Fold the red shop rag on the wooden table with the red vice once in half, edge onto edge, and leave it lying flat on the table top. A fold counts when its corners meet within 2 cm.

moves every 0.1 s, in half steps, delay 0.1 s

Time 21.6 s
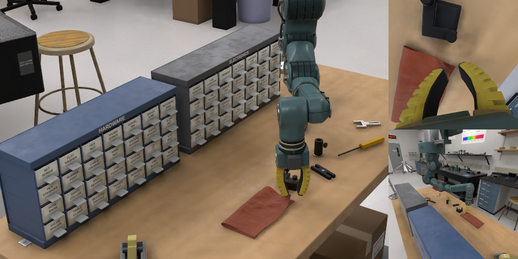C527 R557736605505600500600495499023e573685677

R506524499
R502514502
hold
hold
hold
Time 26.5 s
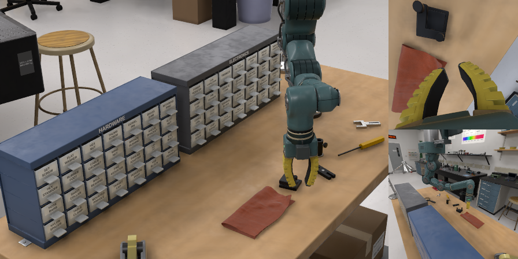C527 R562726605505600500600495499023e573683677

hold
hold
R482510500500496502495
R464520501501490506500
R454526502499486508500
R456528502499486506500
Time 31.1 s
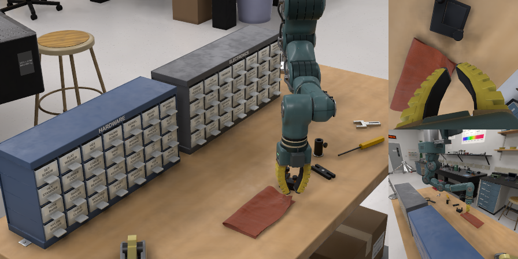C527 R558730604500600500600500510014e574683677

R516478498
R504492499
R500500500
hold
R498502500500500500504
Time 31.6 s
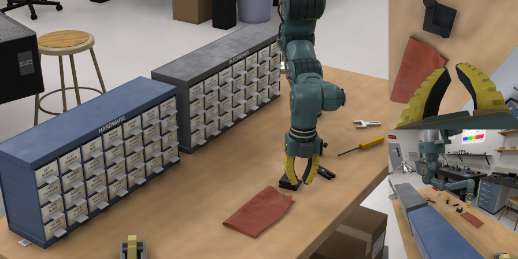C527 R561725604500600500600500510014e574682676

R484512502
R468524502
R460530504
R462534505
R478540503
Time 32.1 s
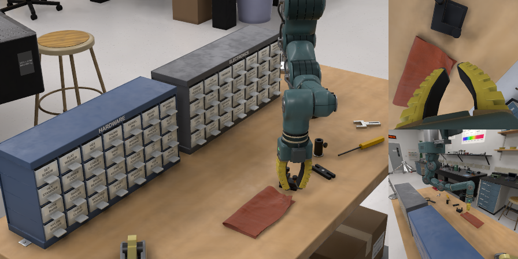C527 R554731605500600500600500510019e572684676

R496544501
R504540501
R506530501
R504514499
R502506500
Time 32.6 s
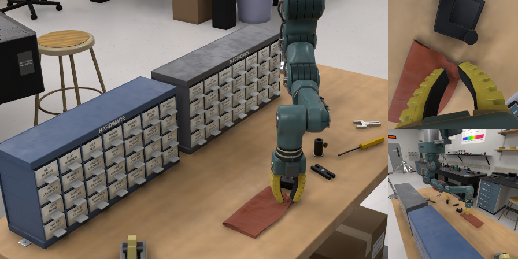C527 R553740605500600500600500510019e572686677

hold
hold
R500504502500500500490
hold
hold
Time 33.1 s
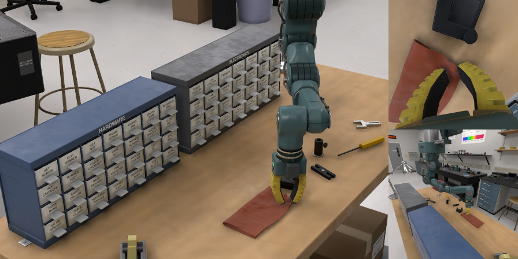C527 R553740605499600500600501510012e572686677

hold
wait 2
R502504502502500498496
R502504502502500498509
hold
Re499492504
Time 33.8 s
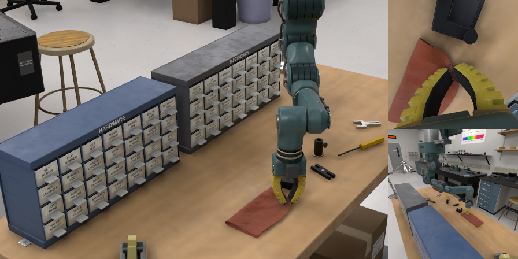C527 R553740605500600500600500510009e572686677

hold
hold
hold
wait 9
R500492502500500500503
R502478502
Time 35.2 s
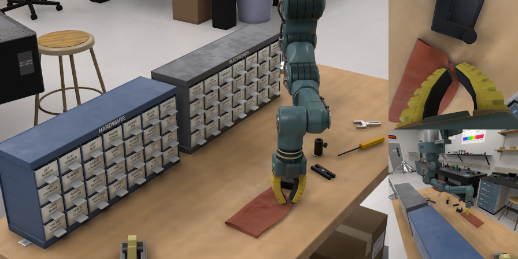C527 R554740605500600500600500510011e572686677

R510464499
R520458497
R526454496
R528456496
R523460495
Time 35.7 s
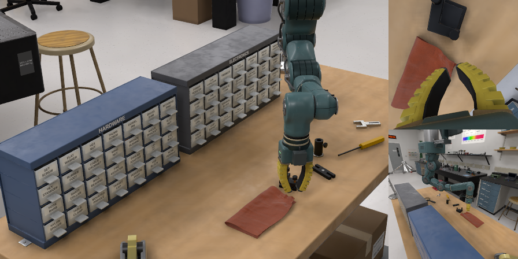C527 R559729604500600500600500510015e573683677

R520470497
R510484499
R504496499
hold
hold
R502482502500500500540
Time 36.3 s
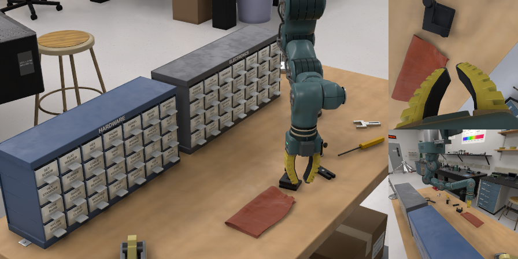C527 R561724604500600500600500510015e574682676

R504462501500500500540
R506450499500500500540
R506446499500500500540
R506452501500500500536
R504466499
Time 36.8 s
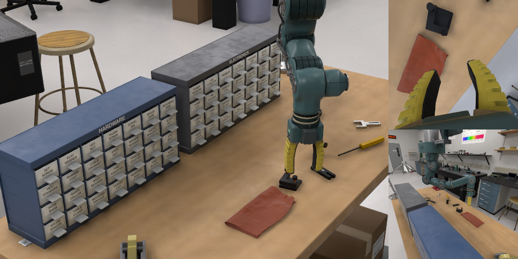C527 R563713604500600499600500510065e574678674

R502482498
hold
hold
hold
hold
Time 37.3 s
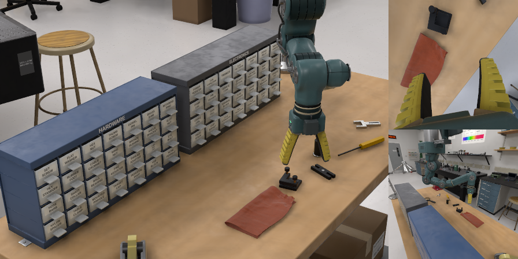C527 R563710604500600500600500510081e575676674

hold
hold
hold
hold
hold
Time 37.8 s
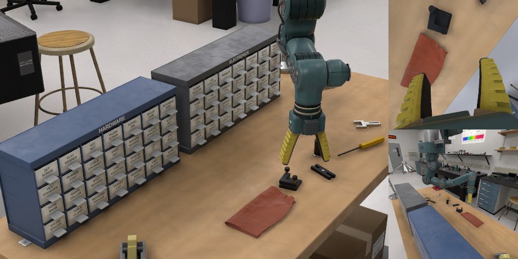C527 R563710604500600500600500510081e575676674

done
